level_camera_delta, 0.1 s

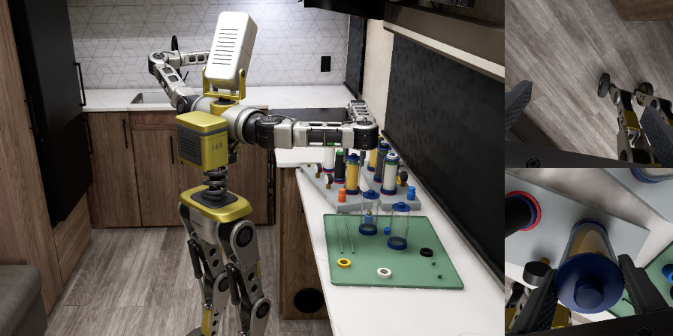R 378 693 1744, 0 100 0, 75 0 -66, 58. L -136 566 2191, 0 100 0, 68 0 -74, 110. Base. Camera 862, -1 38 93, 100 1 0

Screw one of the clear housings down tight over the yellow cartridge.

R500500499500556500497 L500500500 B500500500
